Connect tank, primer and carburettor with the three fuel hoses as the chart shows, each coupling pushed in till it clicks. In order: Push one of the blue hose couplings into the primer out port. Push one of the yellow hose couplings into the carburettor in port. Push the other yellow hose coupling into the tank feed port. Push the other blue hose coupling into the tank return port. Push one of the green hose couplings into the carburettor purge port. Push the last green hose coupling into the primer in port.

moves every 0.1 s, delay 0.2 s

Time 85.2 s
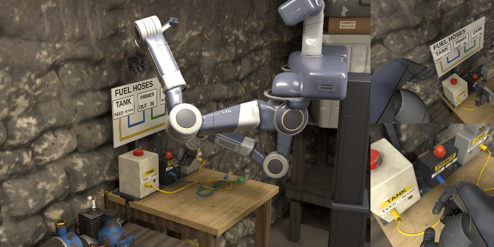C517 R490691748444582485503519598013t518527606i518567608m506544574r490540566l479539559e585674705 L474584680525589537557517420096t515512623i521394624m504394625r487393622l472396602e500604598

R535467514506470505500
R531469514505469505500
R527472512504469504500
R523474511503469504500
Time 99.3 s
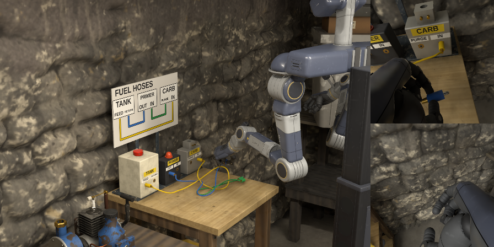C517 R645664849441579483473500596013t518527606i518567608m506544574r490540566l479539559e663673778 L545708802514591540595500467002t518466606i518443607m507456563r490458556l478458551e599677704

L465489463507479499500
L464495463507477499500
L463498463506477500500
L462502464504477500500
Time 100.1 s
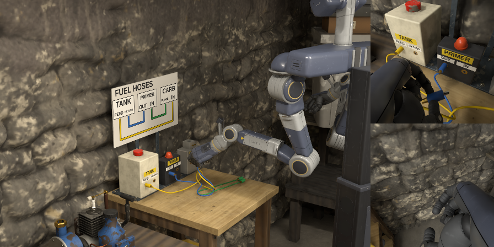C517 R645664849441579483473500596013t518527606i518567608m506544574r490540566l479539559e663673777 L514700774489584554598499522002t518466606i518443607m507456563r490458556l478458551e611675711

L461516472496476497500e427502462
L461519477494474495500e416493471
L463519482493472493500e417485490
L470516491494474493500e431481509
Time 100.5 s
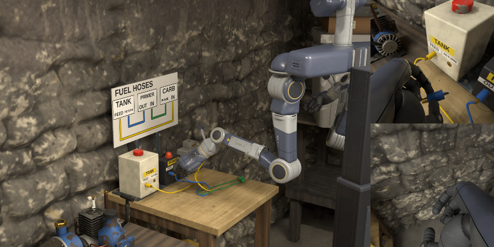C517 R645664849441579483473500596013t518527606i518567608m506544574r490540566l479539559e663673778 L498705763476585547587498550002t518466606i518443607m507456563r490458556l478458551e588677699

L480514499496479494500e450482518
L488512503497487496500
L493510504499494497500
L498506503
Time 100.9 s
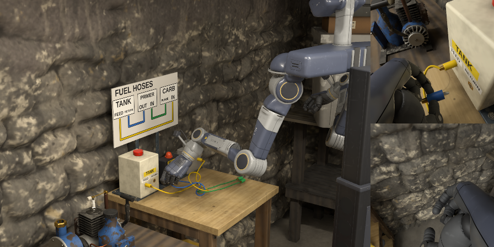C517 R644664849441579483473500596013t518527606i518567608m506544574r490540566l479539559e663673778 L482714757469592526558497581002t518466606i518443607m507456563r490458556l478458551e559670701

L500501501
hold
hold
hold
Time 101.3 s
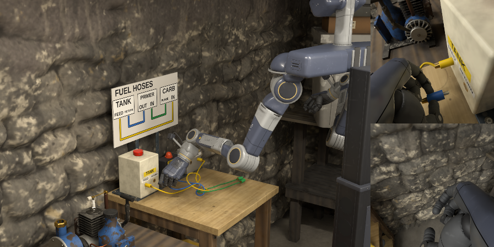C517 R645664849441579483473500596013t518527606i518567608m506544574r490540566l479539559e663673777 L480717758470593523554496584002t518466606i518443607m507456563r490458556l478458551e554668704

hold
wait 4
L498499501
L495499504499501501500
L493499506
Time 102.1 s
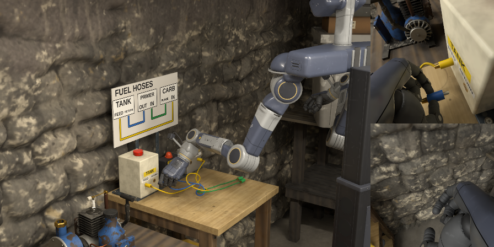C517 R645664849441579483473500596013t518527606i518567608m506544574r490540566l479539559e663673777 L480717758471593524554496584002t518466606i519443607m507456563r490458556l478458551e554668704

L493499505
L494499504
L495499503
L496499502
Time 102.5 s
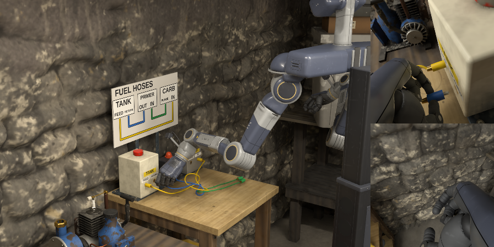C517 R645664849441579483473500596013t518527606i518567608m506544574r490540566l479539559e663673777 L477717760470593523555497584002t518466606i519443607m507456563r490458556l478458551e552667706

L497499502
L497499503
L497499503
hold
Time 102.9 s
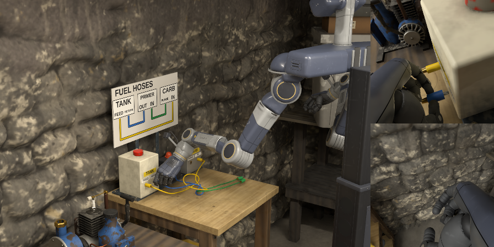C517 R645664849441579483473500596013t518527606i518567608m506544574r490540566l479539559e663673777 L475717762470593523555497584002t518466606i519443607m507456563r490458556l478458551e550666708

L499499501
L499499500
hold
Lt502487493i503513493r500499500
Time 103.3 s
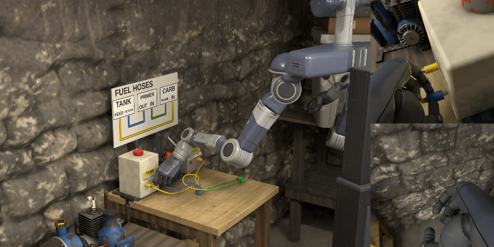C517 R645664849441579483473500596013t518527606i518567608m506544574r490540566l479539559e663673777 L474717762470593523555497584002t518466606i519443607m507456563r490458556l478458551e549665709

Lt503480488i504519488l501500501
Lt503479487i504520487
L498499501m500499500
L497499503
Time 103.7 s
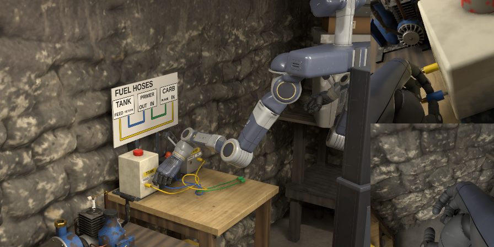C517 R645664849441579483473500596013t518527606i518567608m506544574r490540566l479539559e663673778 L474717762470593523555497584002t517466606i518443607m507456563r490457556l478458551e549665709

L495498506
L493497509
L492497509
L492497509
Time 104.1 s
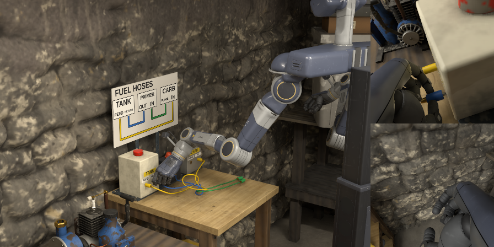C517 R645664849441579483473500596013t518527606i518567608m506544574r490540566l479539559e663673778 L474717763470593522554497584002t517466606i519443608m507455563r490457556l478458551e548664710

L492497509
hold
L495497507
hold
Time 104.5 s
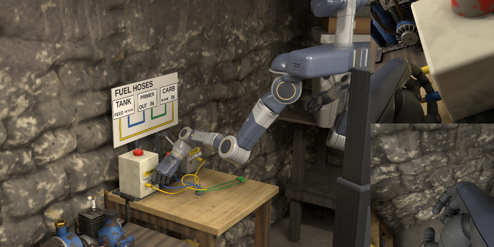C517 R645664849441579483473500596013t518527606i518567608m506544574r490540566l479539559e663673778 L472717764470593522554497584002t516465606i519443608m507455563r490457556l478458551e547663712

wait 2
L498498504
L500499501
L502499499
L503500498
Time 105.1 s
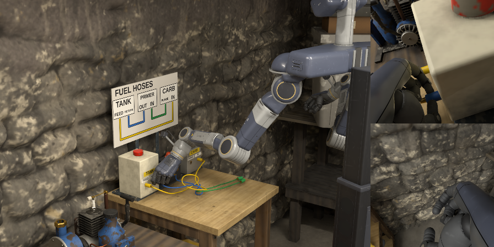C517 R645664849441579483473500596013t518527606i518567608m506544574r490540566l479539559e663673778 L473717764470593522554497584002t516465606i519443608m507455563r490457556l478458551e547663712

L503500498
hold
hold
L502499500t502484491i503516491
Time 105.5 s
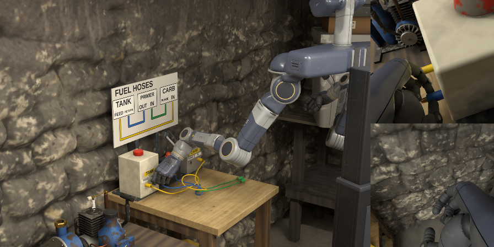C517 R645664850441579483473500596013t518527606i518567608m506544574r490540566l479539559e663673778 L473717764470592523555497584002t518466606i519443608m507455563r490457556l478458551e548664710

L501499500t500494497i501506497
Lt500501500i500499500
Lt500502500i500498500
Lt500503500i500497500
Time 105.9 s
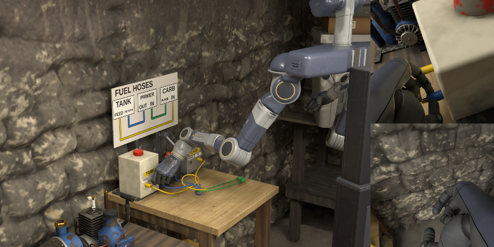C517 R645664849441579483473500596013t518527606i518567608m506544574r490540566l479539559e663673777 L473717764470593523555497584003t518466607i519442608m507455563r490457556l478458551e548664710

L501498499t500504500i500497500
L506491496t499508500i499492499m500501505r500501502l500502502
L512484492500502501500t499504500i499494500m500502507r500502506l500501503e506505487
L522480489501508502500i499496500m500502507r500500505l500502506
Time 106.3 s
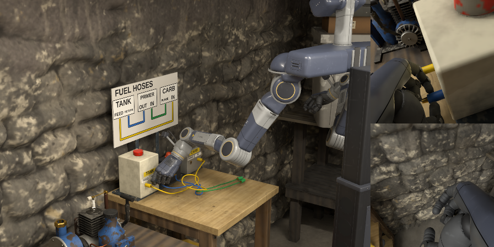C517 R645664849441579483473500596013t518527606i518567608m506544574r490540566l479539559e663673777 L473717764470593523555497584009t518471607i519438608m507455563r490457556l478458551e548664710

L531479489502516503500t500499500m499500506r500501502
L542481494503522504500r500500502l500500503
L550484501503525504500m500500503l500500502
L547488507503522504500r500500502
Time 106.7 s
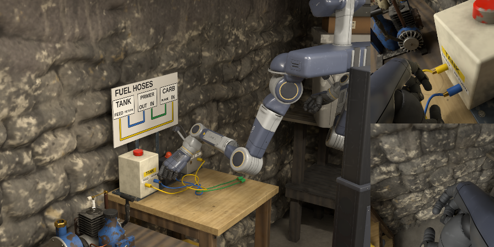C517 R645664849441579483473500596013t518527606i518567608m506544574r490540566l479539559e663673778 L482709760471592528565497576014t517474607i517433608m506457571r490459562l478461557e557670701

L540492510502517503500m500500501r500500502
L537495512502516502500r500500502l501500501
L540497513502517502500
L545499514502518502500r500501501
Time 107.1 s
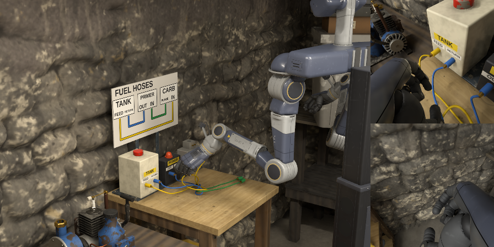C517 R645664849441579483473500596013t518527606i518567608m506544574r490540566l479539559e663673778 L503704763479589541587498549014t517474607i517433608m506457574r490459564l478461559e588677699

L550502516501519502500r500501501
L551505518501520501500
L551507520500520500500
L550508522500521500500
